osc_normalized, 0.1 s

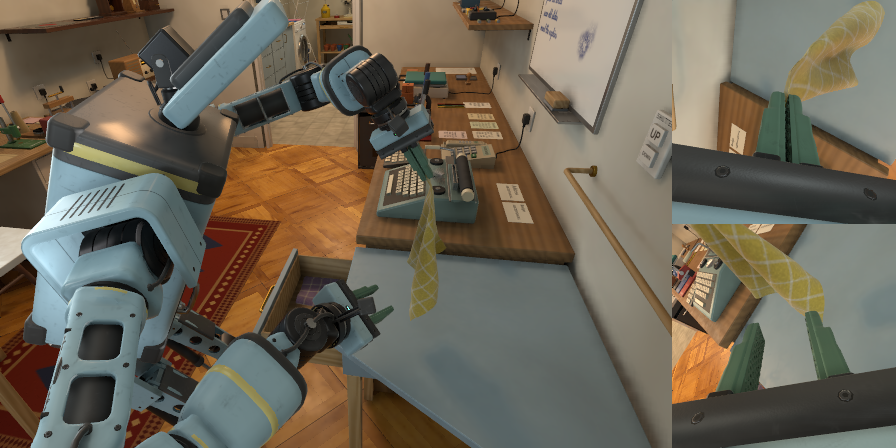R 444 -226 948, 73 59 -34, 43 -78 -46, 37. L 574 -61 1117, 50 -18 -85, -80 28 -53, 2. Base. Camera 312 -733 1459, 10 83 -55, 99 -14 -4

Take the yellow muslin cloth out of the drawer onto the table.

[0.008, 0.027, -0.026, -0.054, -0.076, -0.005, 0.28, 0.000, 0.000, 0.000, 0.000, 0.000, 0.000, 1.00, 0.000, 0.000, 0.000]
